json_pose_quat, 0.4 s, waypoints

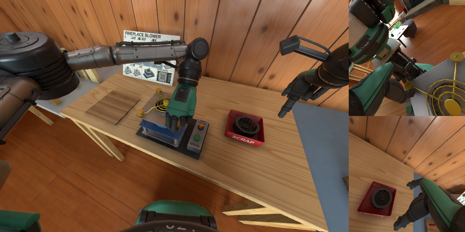R 438 -322 228, 0 0 -100, 82 -57 0, 96, tips 15 -12 123, 23 106 124, 6 106 126, -10 40 66, -22 39 60. L 383 20 164, 1 -1 -100, 96 -29 1, 22, tips 20 -27 124, 25 -64 126, 5 -64 125, -10 -43 56, -22 -42 51. Base. Head 4 41. Camera 143 6 481, 65 5 -75, 7 -100 -1
{"right": {"position": [0.438, -0.322, 0.228], "rotation": [0.000, -0.886, -0.464, 0.002], "gripper": 0.096, "thumb": [0.015, -0.012, 0.123], "index": [0.023, 0.106, 0.124], "middle": [0.006, 0.106, 0.126], "ring": [-0.010, 0.040, 0.066], "little": [-0.022, 0.039, 0.060]}, "left": {"position": [0.383, 0.020, 0.164], "rotation": [0.006, 0.805, 0.594, 0.001], "gripper": 0.022, "thumb": [0.020, -0.027, 0.124], "index": [0.025, -0.064, 0.126], "middle": [0.005, -0.064, 0.125], "ring": [-0.010, -0.043, 0.056], "little": [-0.022, -0.042, 0.051]}, "base": [0.000, 0.000, 0.000], "head": [0.070, 0.717]}

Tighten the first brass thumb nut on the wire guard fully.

{"right": {"middle": [0.006, 0.107, 0.125], "little": [-0.021, 0.039, 0.060]}, "left": {"position": [0.383, 0.020, 0.191], "rotation": [0.006, 0.757, 0.653, 0.001], "gripper": 0.042, "thumb": [0.015, -0.018, 0.125], "index": [0.024, -0.075, 0.125], "middle": [0.007, -0.074, 0.125], "ring": [-0.010, -0.040, 0.063], "little": [-0.021, -0.039, 0.057]}}
